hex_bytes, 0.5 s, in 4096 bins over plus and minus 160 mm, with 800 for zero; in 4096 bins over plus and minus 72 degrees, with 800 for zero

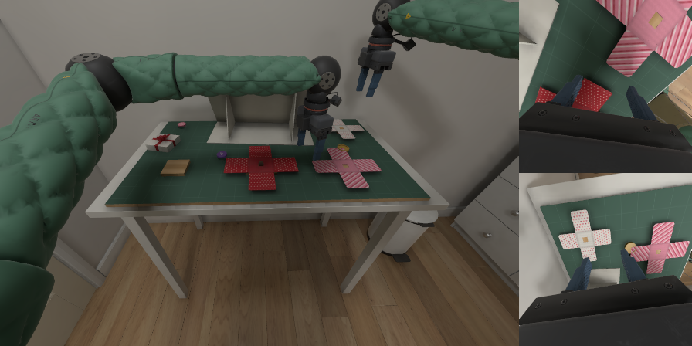R 363 209 700, 0 100 0, 14 0 -99, 54. L 152 330 519, 0 100 0, 36 0 -93, 80. Base. Head -1 39. Camera 413, 0 64 77, 100 0 0

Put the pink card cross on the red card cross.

6CE98AA53801805A3A82798B9327F37F78029E7459800800800800800
